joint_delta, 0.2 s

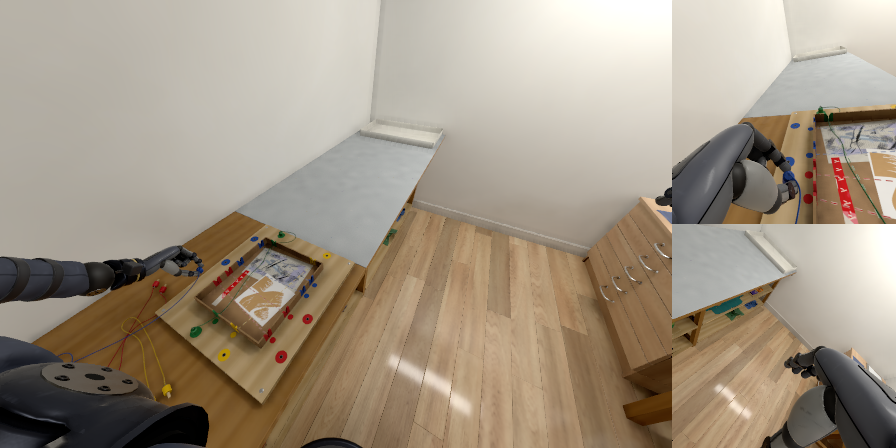R joints -1 128 26 112 113 -64 37, 460 -309 1279, 0 0 -100, 100 0 0, 96, tips 15 -12 123, 21 106 124, 4 106 125, -13 107 122, -28 104 102. L joints 19 103 -75 91 51 31 71, 395 573 903, 34 -40 -85, -93 -27 -25, 4, tips 15 -34 125, 16 -60 125, 7 -45 62, -10 -43 56, -22 -42 51. Torso joints 724. Base. Head 20 40. Camera 130 29 1445, 72 26 -64, 34 -94 0

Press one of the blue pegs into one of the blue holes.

L513482509499553451530496t501491498i501509497m500500500r500500500l500500500 B500500500
